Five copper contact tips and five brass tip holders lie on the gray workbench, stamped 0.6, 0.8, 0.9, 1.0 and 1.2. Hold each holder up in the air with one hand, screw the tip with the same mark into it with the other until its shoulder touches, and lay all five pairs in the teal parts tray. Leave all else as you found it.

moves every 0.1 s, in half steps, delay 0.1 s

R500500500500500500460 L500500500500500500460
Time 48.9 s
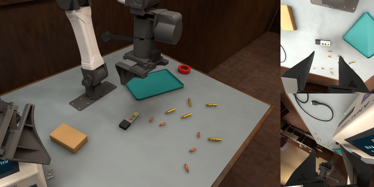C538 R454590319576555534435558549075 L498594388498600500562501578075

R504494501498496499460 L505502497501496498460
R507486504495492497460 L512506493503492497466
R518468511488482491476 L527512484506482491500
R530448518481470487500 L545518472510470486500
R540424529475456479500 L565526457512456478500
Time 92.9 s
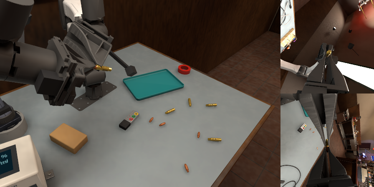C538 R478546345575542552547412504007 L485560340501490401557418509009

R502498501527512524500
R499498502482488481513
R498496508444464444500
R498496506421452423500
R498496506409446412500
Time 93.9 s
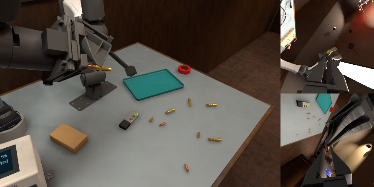C538 R477546345575529559470435570020 L485560340501490400557418509009

R499498502407444407500
R498494501405442405500
R498494501405442405500
R496496501405442407500
R496498501407444407500
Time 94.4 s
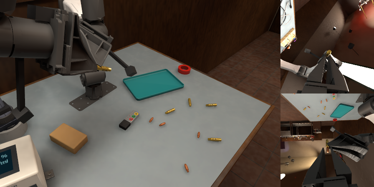C538 R478547346566527570425527560020 L485560340501490400557418509009

R496500499405444407500
R498502499404444409500
R498504499406444409500
R496502499416448420500
R493502502431458434500
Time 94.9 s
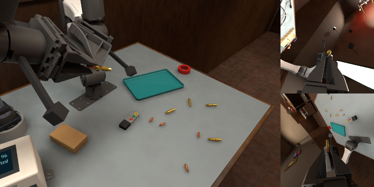C538 R478547345557536573459590488020 L485560340501490400557418509009

R493502504455472457500
hold
R498502501491494494500
hold
hold
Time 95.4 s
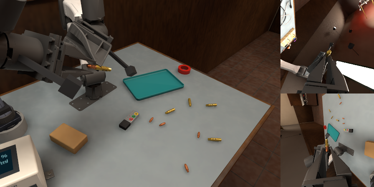C538 R478547345555541572485590460020 L485560340501490400557418509009

R498496501520512518487
R498494501543524540500
R500494500568540565500
R497494503582548580497
R499494502592554589500
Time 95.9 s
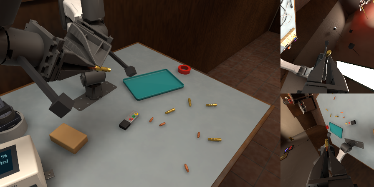C538 R477547346556536574457590488007 L485561340500491400557418508009

R499494502596556591500
R498492506596554591500
R498492506598554592500
R498490506598554592500
R498490506598554590500
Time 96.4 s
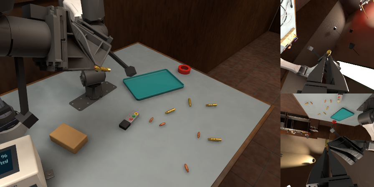C538 R478547345567526569426526562007 L485561340500491400557418508009

R498490506598554590500
R500490506598554590500
R500490506598554590500
R500490506598554590500
R500490506599554588500
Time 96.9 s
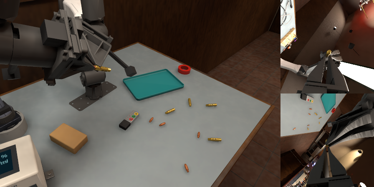C538 R478547345576530557473434570007 L485560340500490400557418508009

R501492504599554588500
R501494504599554588500
R501496504597552588500
R501498502587548579500
R501498502569538562500
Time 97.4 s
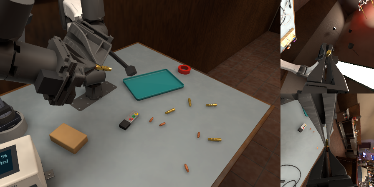C538 R478546345575542551547412504007 L485560340501490401557418509009

R502496501525514521500
R500494500483488479512
R499494502444466444500
R498494506421452421500
R499494502409446412500
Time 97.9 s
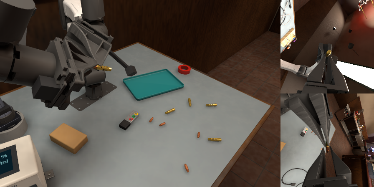C538 R478546345575542552546411506019 L485560340501490401557418509009

R499494502406444409500
R499496504405444407500
R499498504405444407500
R499498504405444407500
R497496503405444407500
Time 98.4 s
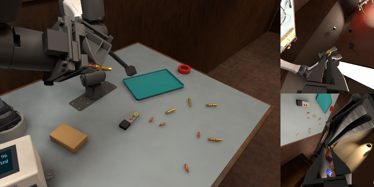C538 R478547345576529559471435570019 L485560340501490401557418509009

R495494503405442407500
R495492503405442405500
R496494501405442405500
R496498501405444407500
R496500499404444409500
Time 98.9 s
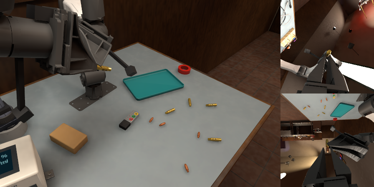C538 R478546346567525570425527561019 L485560340501490401557418509009

R496502499404444409500
R497502497404444409500
R496502499406444409500
R496502499416450420500
R495502503431458434500
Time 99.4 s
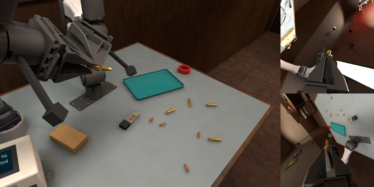C538 R478547344558536573459590488019 L485560340501490401557418509009

R495500505454472457500
R495500505
hold
hold
R496500499520512520488
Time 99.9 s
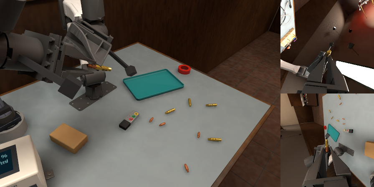C538 R478547345556541572486590460019 L485560340501490401557418509009

R496500501543524542500
R496498501568538565500
R496496501582548580497
R497494503591554588500
R497492503596556591500
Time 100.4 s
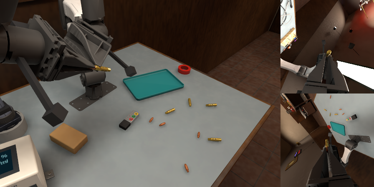C538 R478547345558533574446584504007 L485560340500490400557418508009

R496492507598554592500
R496490507600554593500
R498490508598552590500
R498490508598554590500
R500490508598554590500
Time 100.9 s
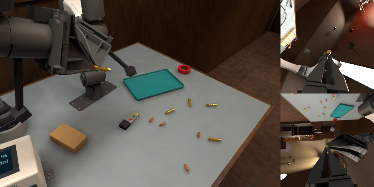C538 R478547345569526567429507570007 L485560340500490400557418508009

R500490506600554591500
R503488505599552588500
R503488505599552588500
R503490505599554588500
R501490502599554588500
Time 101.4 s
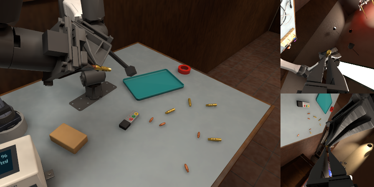C538 R478547345577532556488422561007 L485560340500490400557418508009

R503492503599554588500
R504494501597554588500
R502496501587548579500
R500496500569540562500
R500496500525516521500
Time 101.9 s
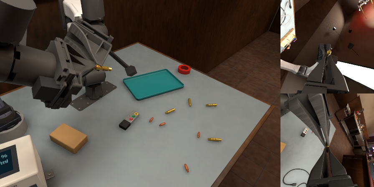C538 R478546345573544552556418491007 L485560340501490401557418509009

R503496497480490480513
R501496498443468443500
R499494504421454423500
R501494502409448412500
R502492501407446407500
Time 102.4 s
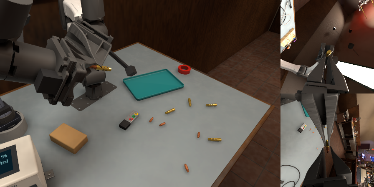C538 R478546345576539552533408521020 L485560340501490401557418509009

R499494502405444407500
R499498504402444408500
R498498506402444408500
R499498504405442407500
R499496504405442407500
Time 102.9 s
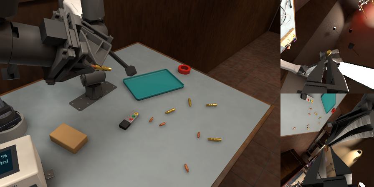C538 R478546346575528561457450575020 L485560340501490401557418509009

R498494501405442407500
R498492501405444407500
R496494501405442407500
R496498501405442407500
R496502499402442408500
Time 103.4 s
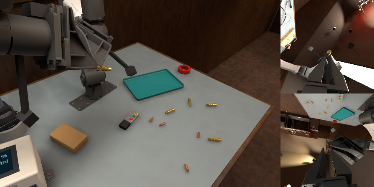C538 R478546346564527572426545549020 L485560340501490401557418509009

R496504499404444409500
R498504499406444411500
R498502499416450420500
R496500501429458434500
R493502502455472457500
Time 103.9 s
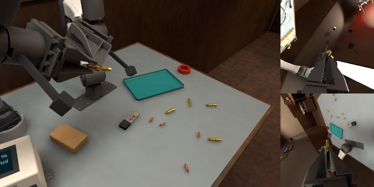C538 R478546345557539573470592475020 L485560340501490401557418509009

hold
hold
R498502501496498499500
hold
hold
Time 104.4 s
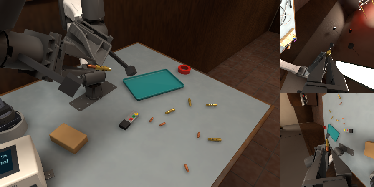C538 R478547346555542572486590459020 L485560340501490401557418509009

hold
R499498498520512520488
R498498499543526540500
R498498501568540563500
R500498500582550580497
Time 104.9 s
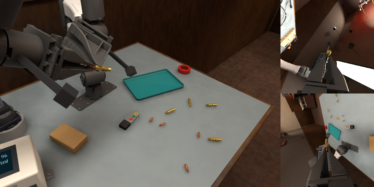C538 R478547345556539573469592475007 L485560340500490400557418508009

R498496501592554589500
R500496500596556591500
R499494504598556592500
R501494504598556592500
R501492504598556592500
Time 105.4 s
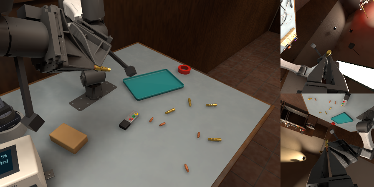C538 R478547345565528571426545550007 L485560340500490400557418508009

R500492506598554590500
R501492504598554590500
R503492505598554590500
R503492505598554590500
R501492504598556590500
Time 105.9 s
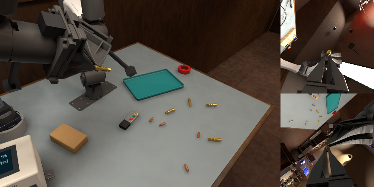C538 R478547345575528560458450576007 L485560340500490400557418508009

R501492502598556590500
R503496503597554588500
R503498503599554588500
R503500503597554588500
R501500502587548579500
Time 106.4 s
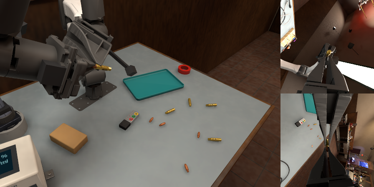C538 R478546345576539552534408520007 L485560340501490401556418509009

R502500499568540563500
R502500499525514523500
R502498499482488481512
R499498504444466444500
R498496506421452423500
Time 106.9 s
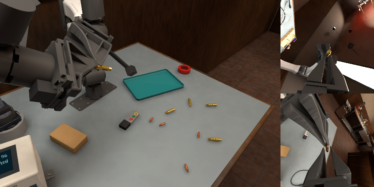C538 R478546345574544551555417492019 L485560340501490401556418509009

R501496502409446412500
R502496501405444407500
R499496502405444407500
R499498504404444409500
R498496506405444407500
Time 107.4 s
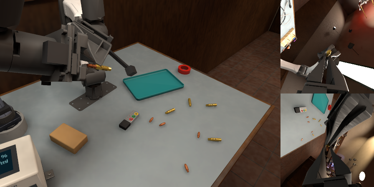C538 R478546345576531557486422561019 L485560340501490401556418509009

R497496505405444407500
R497494503407442407500
R496494501407442407500
R496496501407444407500
R494496500405444407500
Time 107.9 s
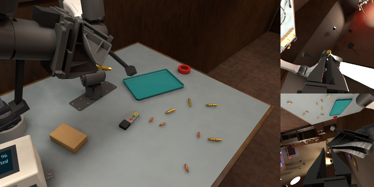C538 R478547346568526568428507569019 L485560340501490401556418509009

R494500500405444407500
R496502499405444407500
R498504499404444409500
R498502499406444411500
R496500499414450419500
